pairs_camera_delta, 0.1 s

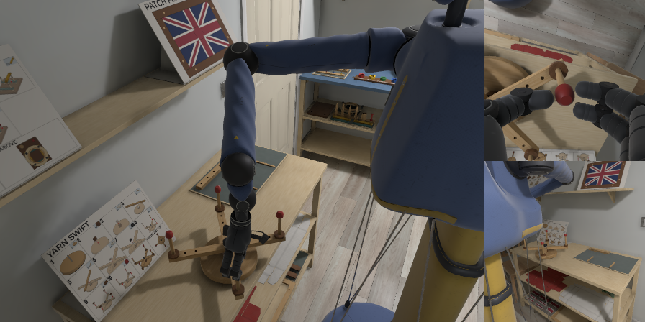R -17 334 1111, -7 87 48, -32 44 -84, 25, tips 0 -25 158, 15 22 160, -15 22 160. Base. Camera 1112, -4 -82 -58

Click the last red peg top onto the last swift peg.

position x=+0 y=+0 z=+0 grip=-1 thumb thumb_x=+0 thumb_y=+1 thumb_z=+0 index index_x=+0 index_y=+0 index_z=+0 middle middle_x=+0 middle_y=+0 middle_z=+0 | base forward=+0 left=+0 turn_left=+0.0
